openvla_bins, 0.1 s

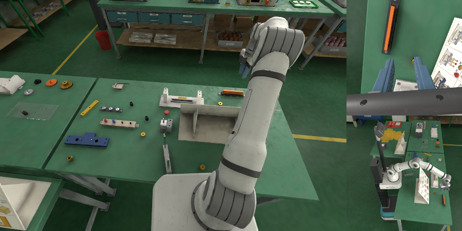R 390 -235 855, 0 60 80, 21 78 -59, 30. Base. Head -2 53. Camera 764, 0 -60 -80

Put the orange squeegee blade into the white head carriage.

134 133 146 128 138 141 70 128 128 128 128 128
